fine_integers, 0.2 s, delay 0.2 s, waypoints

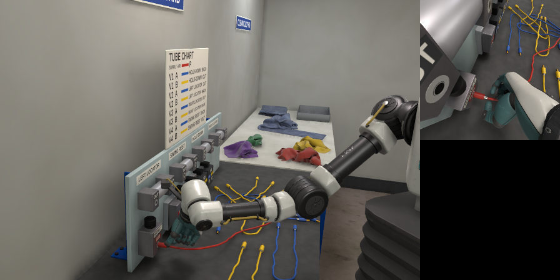R 589 -413 904, 51 -6 -86, -65 -68 -34, 10, tips 18 29 106, 18 65 108, 7 44 74, -10 41 65, -21 39 59. Base. Camera 896 535 1510, -39 -88 -26, -92 40 3
58938,-41258,90375,-26290,11805,-7585,1017,1776,2922,10650,1791,6491,10767,651,4387,7404,-979,4107,6480,-2106,3932,5893,0,0,0

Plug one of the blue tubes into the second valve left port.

54203,-43841,92181,-26955,8894,-8963,990,1775,2863,10632,1797,6504,10751,651,4391,7418,-982,4106,6537,-2148,3940,5948,-11,-11,5
